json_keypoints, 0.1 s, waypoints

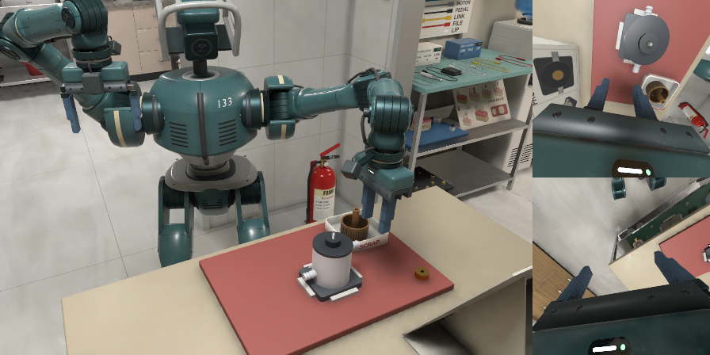R 379 -174 304, 0 0 -100, 0 100 0, 110. L 565 334 166, 0 0 -100, -94 -33 0, 42. Base. Camera 1231 71 642, -87 8 -49, 9 100 -1
{"right": {"points": [378.6, -173.7, 424.2, 378.7, -238.7, 304.1, 378.6, -108.7, 304.2]}, "left": {"points": [565.1, 334.9, 286.5, 536.2, 324.4, 166.5, 594.3, 344.6, 166.5]}, "base": [0.0, 0.0, 0.000]}

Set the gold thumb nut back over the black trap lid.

{"right": {"points": [378.7, -173.8, 424.1, 378.7, -238.8, 304.1, 378.7, -108.8, 304.2]}, "left": {"points": [569.4, 423.8, 254.8, 556.9, 395.2, 134.9, 582.7, 451.1, 134.7]}, "base": [0.1, 0.0, 0.000]}
